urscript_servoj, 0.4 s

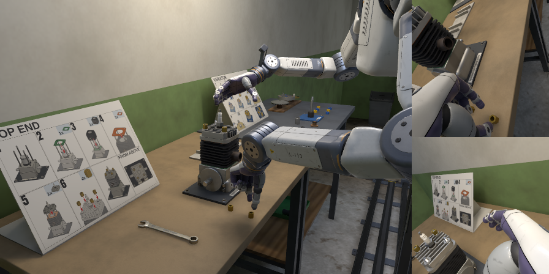R joints 8 52 -23 112 85 -37 29, 490 -161 252, -7 82 -57, 100 9 0, 96, tips 15 -20 119, 21 114 120, 4 115 121, -13 115 117, -28 112 97. L joints 3 48 -38 110 57 -47 -32, 375 176 50, 0 0 -100, -44 90 0, 13, tips 15 -27 124, 15 -66 125, 6 -44 75, -10 -40 66, -21 -39 59. Torso joints 901. Base. Camera 269 975 469, 26 -92 -29, -96 -28 0
servoj([0.1429, 0.9132, -0.3974, 1.9480, 1.4765, -0.6492, 0.5100]) # right
rq_move(0) # right
set_thumb([0.015, -0.020, 0.119]) # right
set_index([0.021, 0.114, 0.120]) # right
set_middle([0.004, 0.115, 0.121]) # right
set_ring([-0.013, 0.115, 0.117]) # right
set_little([-0.028, 0.112, 0.097]) # right
servoj([0.0496, 0.8382, -0.6701, 1.9139, 1.0004, -0.8230, -0.5594]) # left
rq_move(221) # left
set_thumb([0.015, -0.027, 0.124]) # left
set_index([0.015, -0.066, 0.125]) # left
set_middle([0.006, -0.044, 0.075]) # left
set_ring([-0.010, -0.040, 0.066]) # left
set_little([-0.021, -0.039, 0.059]) # left
set_torso([0.901])
set_base([0.000, 0.000, 0.0000])

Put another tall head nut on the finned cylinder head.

set_thumb([0.016, -0.021, 0.119]) # right
set_index([0.021, 0.114, 0.119]) # right
servoj([0.0454, 0.8088, -0.6957, 1.8340, 1.0178, -0.7637, -0.6359]) # left
rq_move(222) # left
set_thumb([0.016, -0.027, 0.125]) # left
set_index([0.016, -0.067, 0.125]) # left
set_little([-0.021, -0.039, 0.060]) # left
